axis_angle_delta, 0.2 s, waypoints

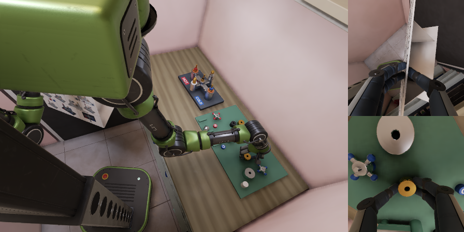R 153 -751 879, 0 0 -100, 21 98 0, 26, tips 0 -21 145, 12 22 146, -12 21 147. L 406 223 1072, -4 29 -96, 94 -32 -13, 0, tips 0 7 144, 12 -6 146, -12 -7 146. Base. Camera -175 -321 1671, 56 -4 -82, 5 -100 8

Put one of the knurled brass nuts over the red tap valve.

right position: 0.1 0.0 0.8; rotation: 0.97 -0.24 0.00 0.7; gripper: 1.2; thumb: 0.0 1.5 -0.5; index: 0.0 -1.2 -0.4; middle: 0.0 -1.1 -0.4
left position: 0.0 0.0 0.1; rotation: 0.62 -0.56 -0.55 0.4; thumb: 0.0 -2.5 -1.5; index: 0.0 2.3 -1.3; middle: 0.0 2.3 -1.3
base: 0.0 0.0 0.0
